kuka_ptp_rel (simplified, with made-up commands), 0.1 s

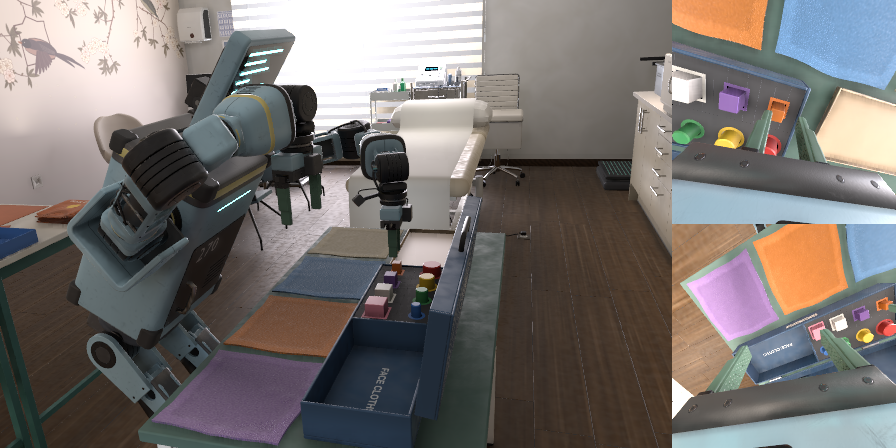R joints 157 38 -93 112 -55 98 -92, 394 -146 322, 0 0 -100, 21 98 0, 97. L joints 130 35 -99 101 -82 86 -113, 512 156 128, 0 0 -100, -5 100 0, 34. Torso joints 373. Base. Camera 796 -1159 654, -30 90 -32, 95 29 -7

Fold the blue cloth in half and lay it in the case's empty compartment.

R: PTP_REL {A1 -1.19, A2 -1.47, A3 -0.24, A4 0.27, A5 -1.03, A6 -1.38, A7 4.39}
R: GRIP(91.9)
L: PTP_REL {A1 0.61, A2 1.98, A3 0.04, A4 1.83, A5 0.23, A6 0.27, A7 3.06}
